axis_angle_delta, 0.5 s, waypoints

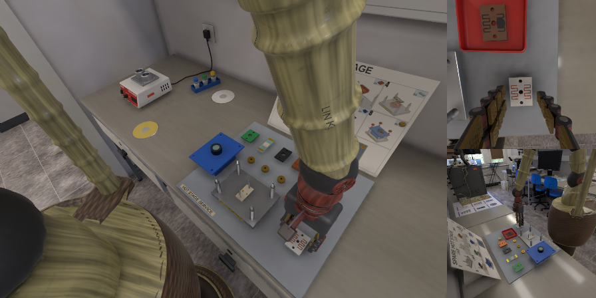R 407 233 61, 0 0 -100, 86 -50 0, 52. Base. Camera 335 0 615, -25 64 -73, 96 25 -10

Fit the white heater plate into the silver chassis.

position: 0.1 0.3 -2.4; rotation: -0.69 0.73 0.00 0.1
base: 0.0 0.0 0.0
